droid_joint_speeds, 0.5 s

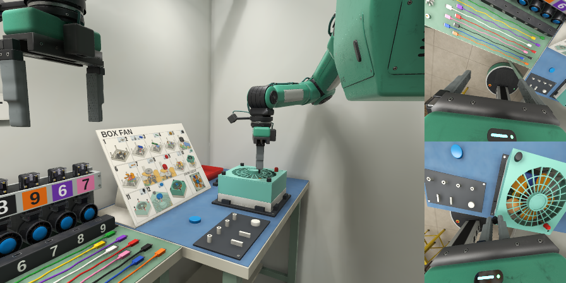R joints 20 69 -53 138 53 -85 52, 321 -299 158, 0 1 -100, 18 -98 -1, 13. L joints 67 48 -64 113 79 -103 61, 529 228 322, 0 0 -100, 0 -100 0, 110. Torso joints 792. Base. Camera 228 511 336, 29 -95 -13, -96 -30 1

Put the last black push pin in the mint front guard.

[-0.30, 0.89, -0.10, -0.07, 0.17, 0.98, -0.72, 1.00, 0.00, 0.00, 0.00, 0.00, 0.00, 0.00, 0.00, 0.00, 0.000, 0.000, 0.000, 0.000]
